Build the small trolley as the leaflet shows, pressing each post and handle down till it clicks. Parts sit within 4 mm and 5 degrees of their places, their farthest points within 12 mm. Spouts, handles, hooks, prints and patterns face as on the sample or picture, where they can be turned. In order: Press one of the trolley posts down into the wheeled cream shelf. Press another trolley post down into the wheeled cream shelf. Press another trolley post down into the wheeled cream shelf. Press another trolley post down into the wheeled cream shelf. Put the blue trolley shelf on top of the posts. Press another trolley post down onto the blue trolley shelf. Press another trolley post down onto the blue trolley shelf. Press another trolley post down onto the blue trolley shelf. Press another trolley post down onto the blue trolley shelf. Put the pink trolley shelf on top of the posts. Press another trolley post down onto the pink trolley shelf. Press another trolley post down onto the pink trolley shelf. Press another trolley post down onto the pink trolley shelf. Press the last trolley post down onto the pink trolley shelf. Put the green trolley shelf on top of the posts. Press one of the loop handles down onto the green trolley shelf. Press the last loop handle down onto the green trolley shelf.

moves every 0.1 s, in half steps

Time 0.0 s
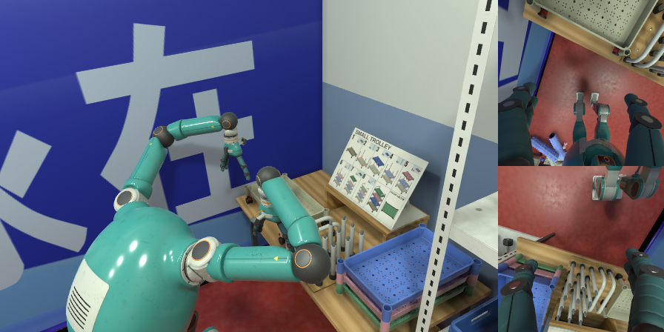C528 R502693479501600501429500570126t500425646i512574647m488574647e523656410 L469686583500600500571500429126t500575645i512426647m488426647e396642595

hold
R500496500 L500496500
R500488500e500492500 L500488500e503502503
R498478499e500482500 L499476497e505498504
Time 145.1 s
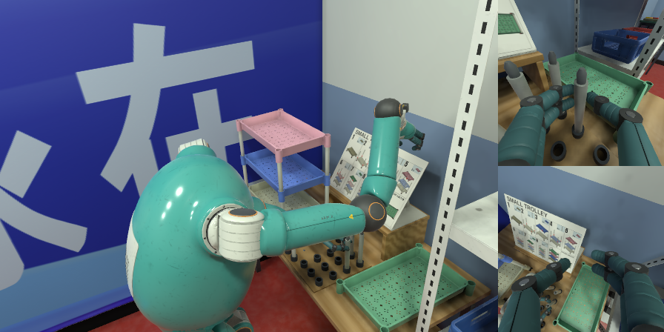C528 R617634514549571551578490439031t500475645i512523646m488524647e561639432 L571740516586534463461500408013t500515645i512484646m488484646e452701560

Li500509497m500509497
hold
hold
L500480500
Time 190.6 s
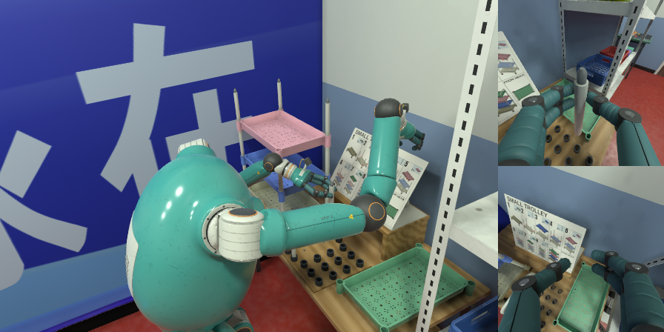C528 R617634514549571551578490439031t500475645i512523646m488524647e561639432 L554673514581535453451498413012t500514645i512486647m488484646e453695569

L471406547503506499500e513446559
L477410558503504499500e507446554
L478414567503502499500e498444553
L475418570503500499500
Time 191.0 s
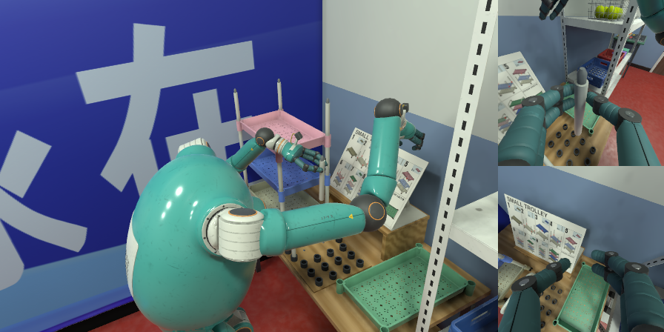C528 R617633514549571551578490439031t500475645i512523646m488524647e561638432 L549653526580536452448500414012t500514645i512486647m488484646e455683581

L467422569
L461420566501498498500
L453424565501498498500
L445428562501498498500
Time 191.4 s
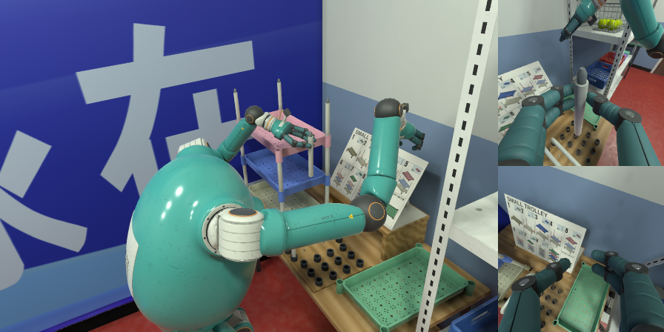C528 R617634514549571551578490439031t500475645i512523646m488524647e561639432 L540636541581535453449501414012t500514645i512486647m488484646e450672590

L440430560e473470519
L437432557500498500500e479472515
L434436554
L433440549498496499500
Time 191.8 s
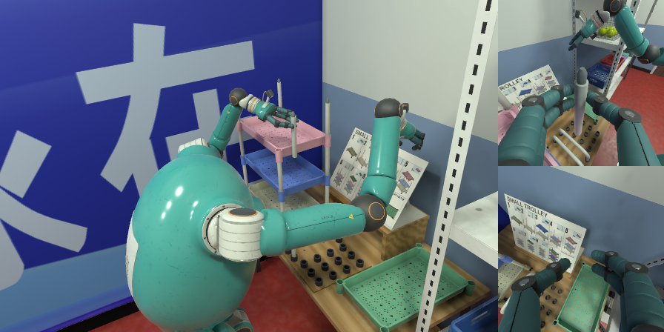C528 R617633514549571551578490439031t500475645i512523646m488524647e561638432 L526621553582535454450501413012t500514645i512486647m488484646e444665594

L434450547
L441462541
L461490528499498502500
L482516514
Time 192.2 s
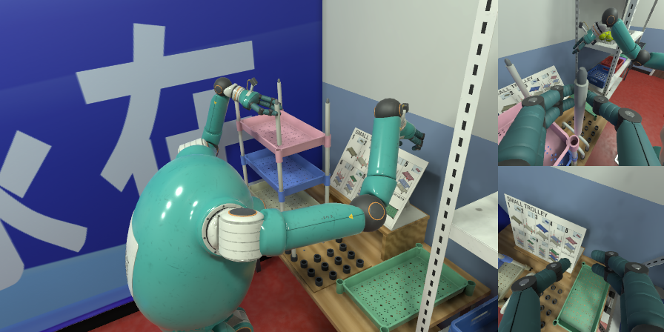C528 R617634514549571551578490439031t500475645i512523646m488524647e561639432 L514614562582534455452500412012t500514645i512486647m488484646e440663595

L494518504
L499508502
hold
hold
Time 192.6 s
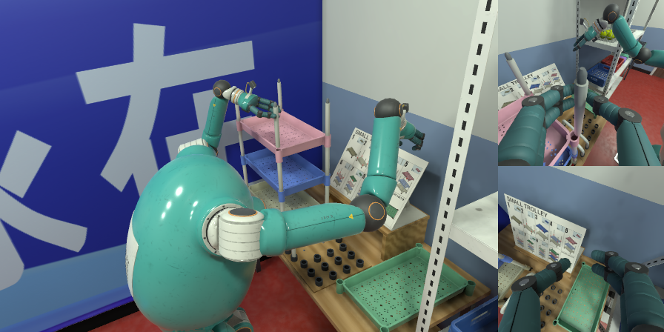C528 R617634514549571551578490439031t500475645i512523646m488524647e561639432 L513616562582534455452500412012t500514645i512486647m488484646e439665594

L500508511
L499514519
L501518513
L503520503
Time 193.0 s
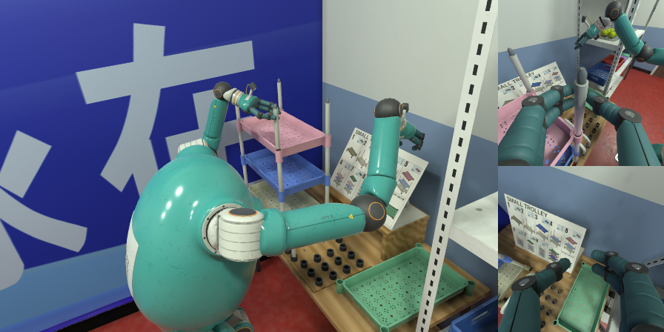C528 R617634514549571551578490439031t500475645i512523646m488524647e561639432 L514619565582534455452500412012t500514645i512486647m488484646e438668592

L504522500
L503524499
L501524498
L500524500
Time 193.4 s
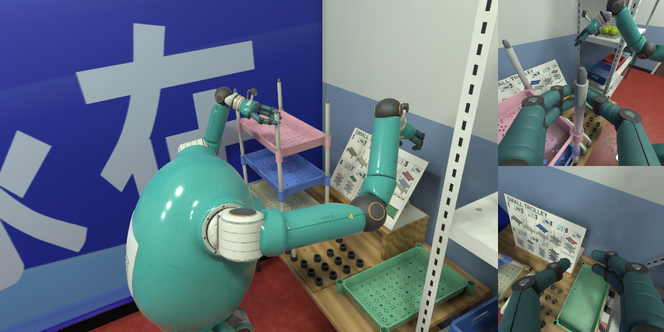C528 R617634514549571551578490439031t500475645i512523646m488524647e561639432 L514624565583535455452500412012t500514645i512486647m488484646e437672590

L500516500
hold
hold
hold
L502508501t500480490i500517493m500517493
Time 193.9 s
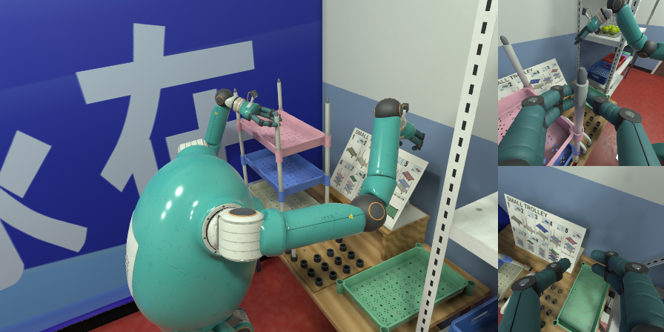C528 R617634514549571551578490439031t500475645i512523646m488524647e561639432 L514626565583535455452500412012t500514645i512486646m488484646e437674589

L502516501499500502500t500468480i500527486m500527487
L504520500499500504500t500463474i500531482m500532483
L506524500500502506500i500531483
L506526500i500531483
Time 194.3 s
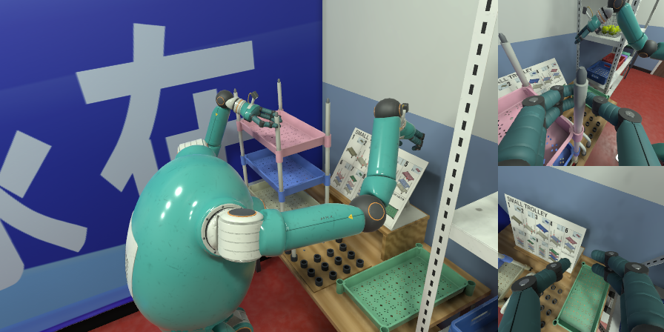C528 R617633513549571551578490439031t500475645i512523646m488524647e561638432 L514627565582535455452500412010t500513644i512486646m488485646e437675588

hold
hold
L506522500500500506500
hold
hold
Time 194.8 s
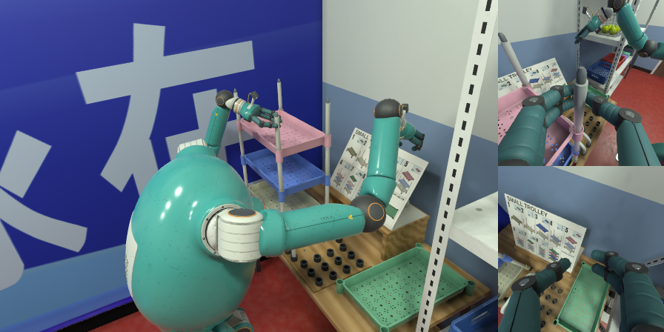C528 R617634513549571551578490439031t500475645i512523646m488524647e561639432 L514627565582535455452500412010t500513644i512486646m488485646e436675588

R501504503498504499500 L502512501499500502500t500472483i500524488m500525488
R497508501498508499500 L500502500500500500500t500490496i500509497m500509497
R496510500497510501500 L500500500t500501500i500499500m500499500
R496508499497510501500 Lt500502500i500498500m500498500
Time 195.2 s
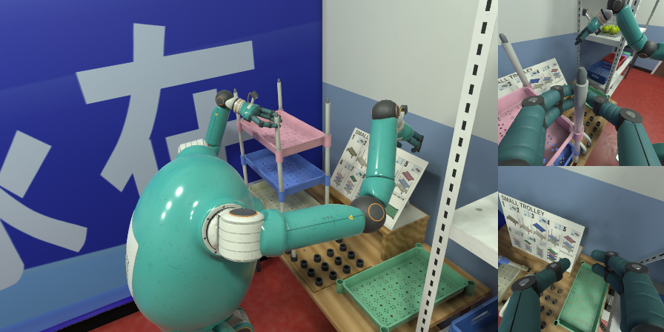C528 R617635513551571548575489435031t500475645i512523646m488524647e561640432 L514627565582534455452500412013t500515644i512485646m488484646e437675588

R494510498497510501500 Lt500502500i500497500m500497500
R494512498497510501500 L497500501t500499500i500501500m500501500
R494516498498510499500 L479492511t500504500i500495500m500496500
R495518496496512499500 L459480523t500507501i500493500m500494500
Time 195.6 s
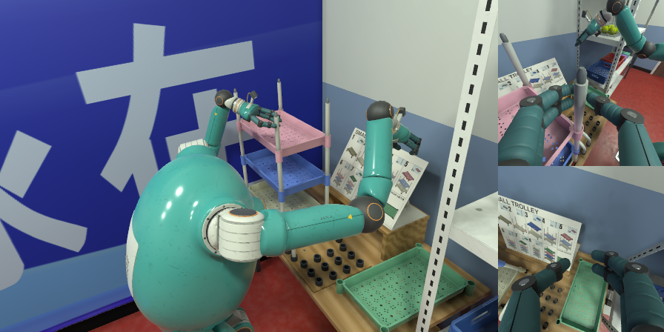C528 R616638513555572543570488430031t500475645i512523646m488524647e560641433 L512626566582534455452500412017t500517644i512483647m488482646e436675588

R493522495496514500500 L449456527t500508501i500493500m500495500
R493522497497514501500 L454432525i500496500m500497500
R493528495498516499500 L476410508496504500500
R493532495498516499500 L501402487490508503500
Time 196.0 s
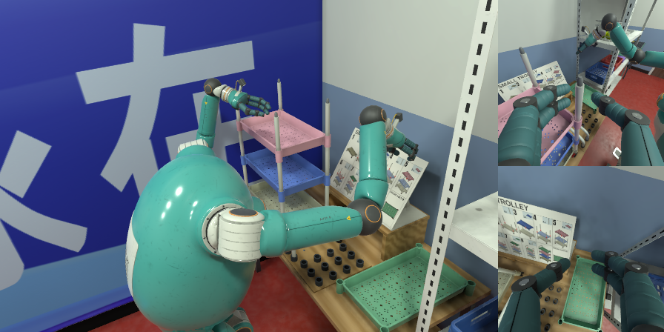C528 R614642512559573535562486423031t500475645i512523646m488524647e560643434 L503613570582534454451499413030t500524645i512476647m488477646e434664594

R493534495496514499500 L517410468481514505500
R493536495496514499500 L526424455474520507500
R491538496499514497500 L531432450470522505500
R491540496499514497500 L529440453472520506500
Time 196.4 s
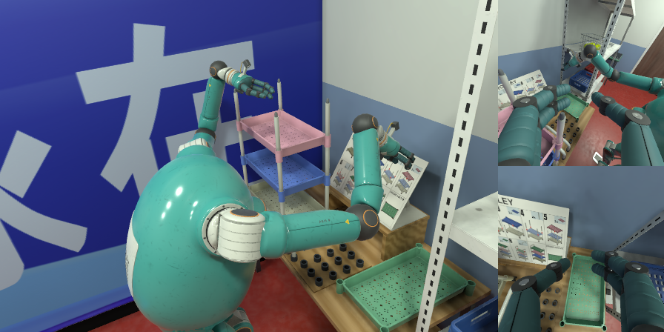C528 R613650510563573527554484417031t500475645i512523646m488524647e558648434 L508595561573528438441482422031t500524645i512476646m488477646e439648599

R494528498 L518462471481512503500
hold
hold
R500500500
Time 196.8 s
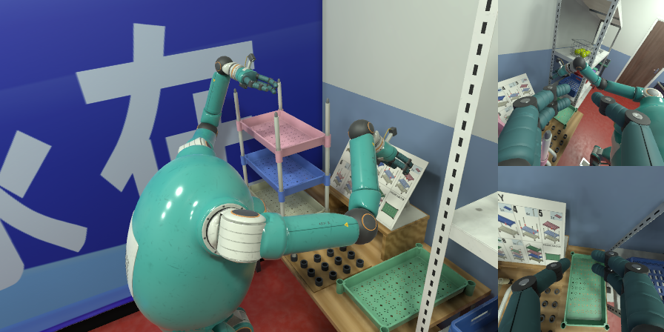C528 R612653510565572524550483415031t500475645i512523646m488524647e557651434 L510590557569524432437475427031t500524645i512476646m488477646e441644600

hold
hold
L501502498
R503502499
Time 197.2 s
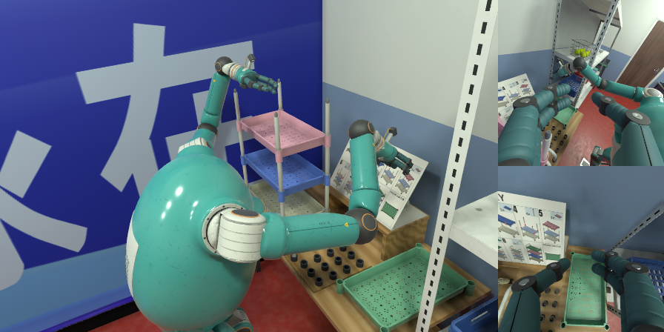C528 R612653510565572524551483415031t500475645i512523646m488524647e557651434 L510590557570524432437475426031t500524645i512476646m488477646e441645600

hold
hold
hold
R497518497501506498500 L515474478488510504500
R493536495500510496500e497522492 L531448454474518507500
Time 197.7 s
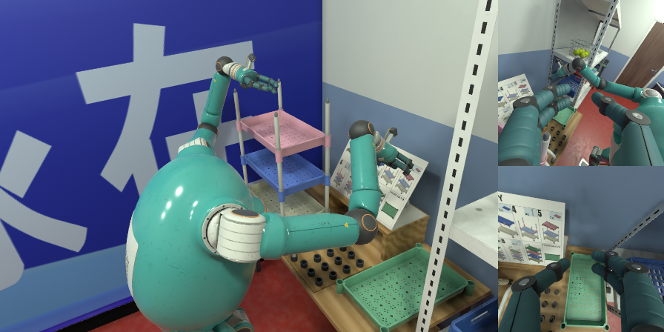C528 R612655510565572523549483414031t500475645i512523646m488524647e557652434 L511588555567522430435472429031t500524645i512476646m488477646e442643600

R493548495500510496500 L542440441468520509500
R494546493500508496500 L546444438470518512500
R493544497501506496500 L549446435469516514500
R493546495502506494500 L552450434469514514500
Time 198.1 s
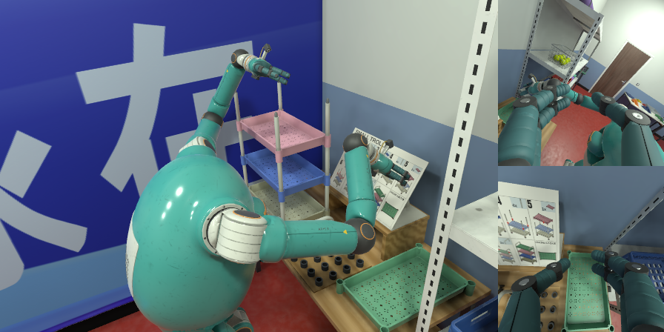C528 R611664508569570519543482412031t500475645i512523646m488524647e556658432 L521575542555510417430452447031t500524645i512476646m488477646e450632601

R496546494502506494500 L560458429470512516500
R498546495502504494500 L568466426471510519500
R498544493502504494500 L575478424476506523500
R497544490e493524480 L579492426479500526500
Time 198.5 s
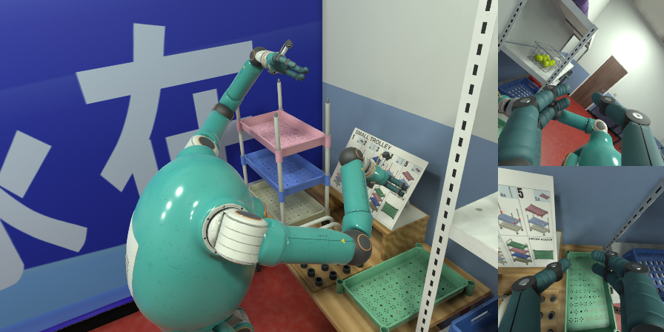C528 R610674507573566517539481410031t500475645i512523646m488524647e553665430 L535568526548500412434434464031t500524645i512476646m488477646e463623599

R500544489501502496500 L580504426485496528500
R503544486501502496500 L582514429489494528500
R504544484501502496500 L583524432495490530500
R505540481 L583534436498486532500
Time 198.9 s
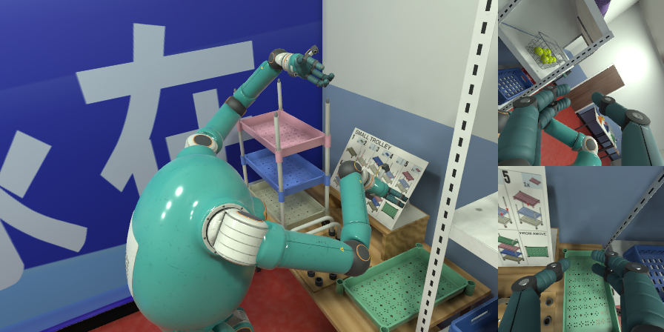C528 R611683504575564517537481409031t500475645i512523646m488524647e551671425 L552570510550503414452418468031t500524645i512476646m488477646e477616594

R506540479 L578542443503484531500
R508540480503502499500 L576548448507482533500
R511538478e495516474 L575552452511480532500
R511536477e498512471 L574554454514480531500
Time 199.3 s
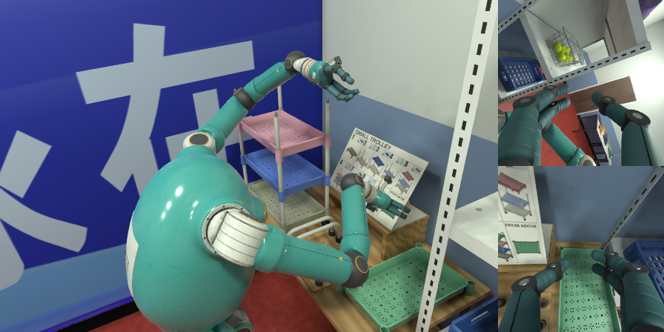C528 R612692500576563517535482408031t500475645i512523646m488524647e549675420 L569580499558520421476411461031t500524645i512476646m488477646e487607587

R511536477 L571560457514480531500
R510538476502500501500 L567564460516480530500
R512534475502500501500 L565566465517480528500
R513534473 L563568467519480529500
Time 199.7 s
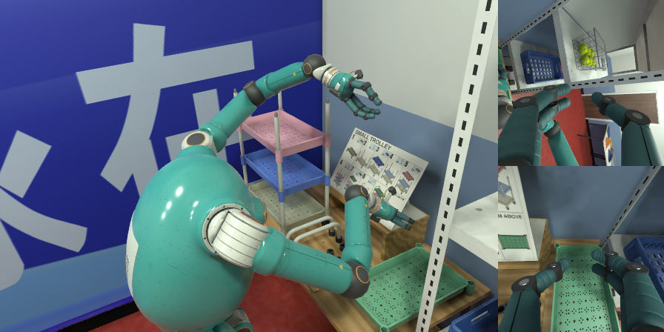C528 R615699495575563517536483408031t500475645i512523646m488524647e548679415 L584593490561541432502414449031t500524645i512476646m488477646e498599576

R515534472501500503500 L561574470519482527500
R514534471 L560578472520482525500
R513532473 L557586475519482523500
R515532474 L554590478520482521500
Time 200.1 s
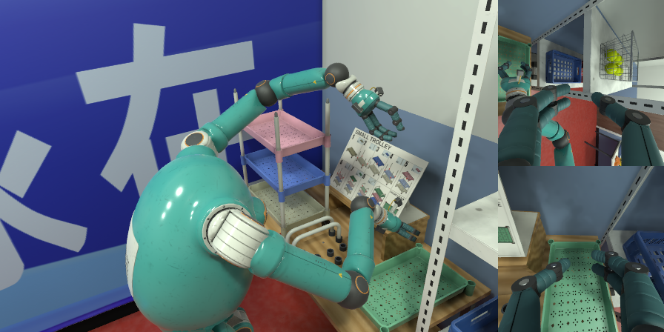C528 R618707489575564518536484408031t500475645i512523646m488524647e546681410 L596611484559561448525425439031t500524645i512476646m488477646e509597563

R515530472501498503500e499502474 L549594485521484517500
R516530470e500500472 L542598491522486515500
R516530470501500503500 L538600496523486513500
R516530470501500503500 L535604499523486511500
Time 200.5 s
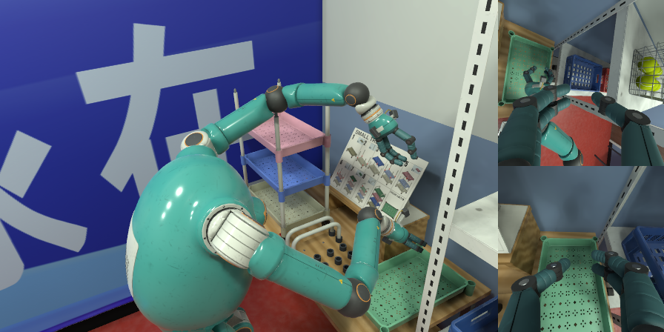C528 R621713482574565518536485408031t500475645i512523646m488524647e546682404 L606633482555576465540439432031t500524645i512476646m488477646e517599550

R516528470500498504500 L527604502523490507500
R516528470 L520606508522492504500
R515528474501500503500 L516608515520494504500
R514526475501500503500 L513608516521494502500e516530476
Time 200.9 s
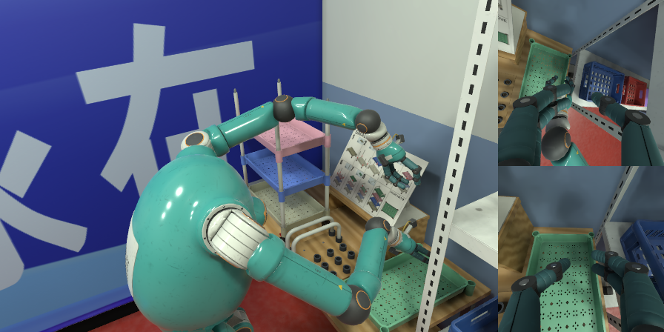C528 R625719476572567519537486408031t500475645i512523646m488524647e545683400 L610656484553582481547453426031t500524645i512476646m488477646e522606543

R513520477 L507608520522496500500
R510514480499498502500 L501606524522498498500
R509512482 L498606527520498497500
R509514482501500503500 L495606528521498495500
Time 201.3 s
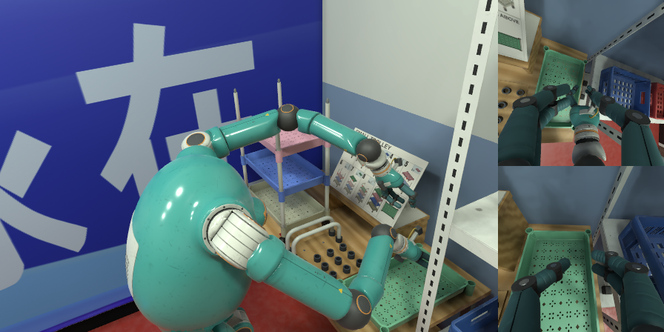C528 R627723472571568520539486409031t500475645i512523646m488524647e544683397 L611679489554584496548464420031t500524645i512476646m488477646e524614540

R509516482501500503500e502494490 L493606529521500495500
R511514483 L489604532519502495500
R510514485499500502500 L485604537520502493500
R508518484 L482606540521504491500
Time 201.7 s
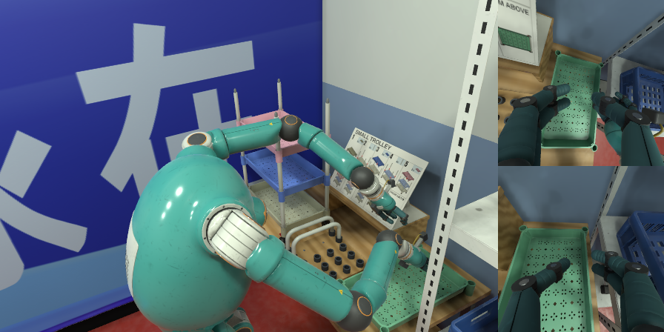C528 R629726468570569520539487409031t500475645i512523646m488524647e544683396 L609701496558581508546475415031t500524645i512476646m488477646e525623539

R511514483501498503500 L481602538521504491500
R509514482 L481600538520504493500
R509514482 L482592536518504492500
R509514482499500502500 L483580532514504491500e495548496
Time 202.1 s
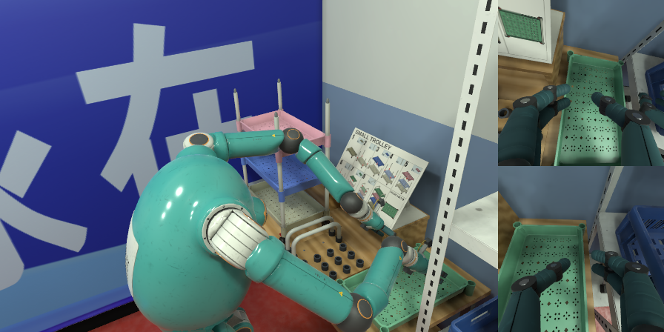C528 R631729464569570521540488409031t500475645i512523646m488524647e544683394 L605723504563576517542485411031t500524645i512476646m488477646e525636539

R511514483 L486560525511502494500
R510512485 L491538518508502497500
R504510491501500503500 L494520509
L499506504
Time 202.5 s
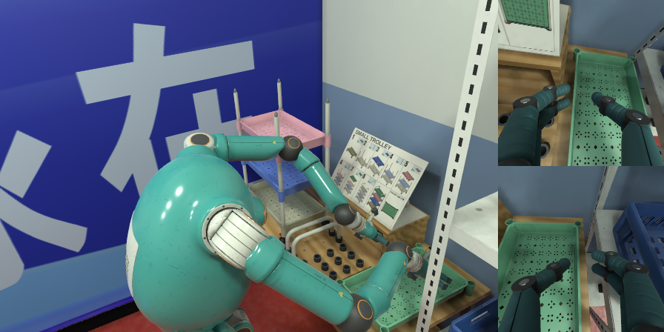C528 R633732461568571521540489409031t500475645i512523646m488524647e544682393 L603732508566572520540489409031t500524645i512476646m488477646e524642539

R500500500
hold
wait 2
R499498502
L500498500
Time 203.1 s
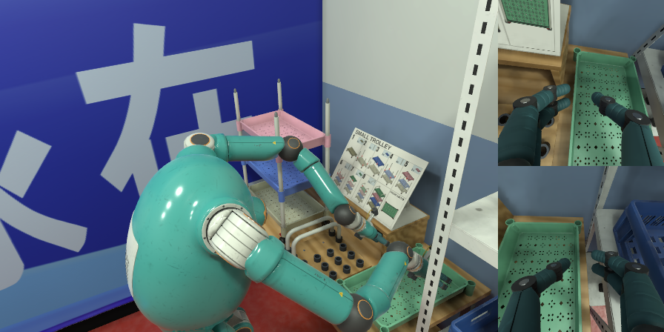C528 R633732461567571521540489409031t500475645i512523646m488524647e544682393 L603732508566572520540489409031t500524645i512476646m488477646e524642539

R499500502
hold
hold
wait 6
R500522500 L500524500
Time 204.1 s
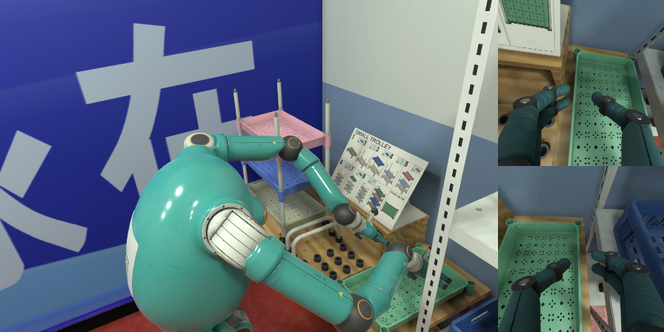C528 R633732462568571521540489409031t500475645i512523646m488524647e544682393 L603732508566572520540489409031t500524645i512476646m488477646e524642539

R500546500 L501550498
R498570499e490518520 L500574496
R500578500e489518528 L500580496501500498500
R500580500e489518534 L497584497
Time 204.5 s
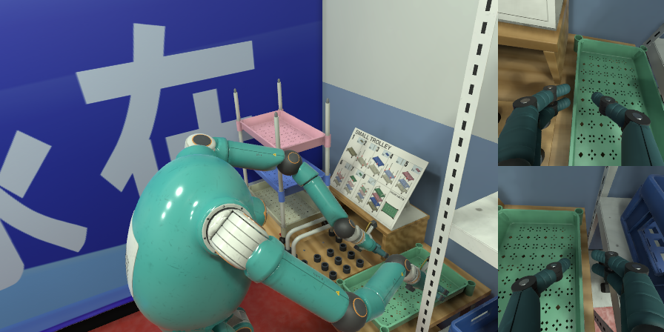C528 R633747462567571521540489409031t500475645i512523646m488524647e542686398 L603748508566572521540489409031t500524645i512476646m488477646e522653533

R499576502t500503500i500498500m500497500e489516539 L499578497t500497500i500503500m500503500
R502566501499500497500t500508498i500494499m500493498e491512539 L501570498t500492498i500506499m500506499
R500558500t500502500i500498500m500496500 L501562498t500497500i500503500m500502500
R500546500500500500500t500505499i500496499m500495499 L500550500t500494499i500505499m500504499
